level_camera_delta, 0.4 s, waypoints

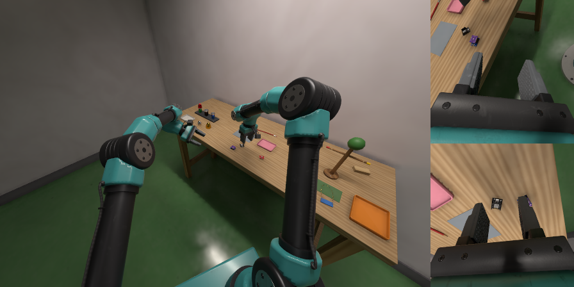R 191 549 685, 0 100 0, -88 0 -47, 44. L -82 510 634, 87 48 -13, -36 43 -83, 54. Camera 660, 0 65 76, 100 0 0

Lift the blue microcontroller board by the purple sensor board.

R453528520501472501500 L531520572469457462500
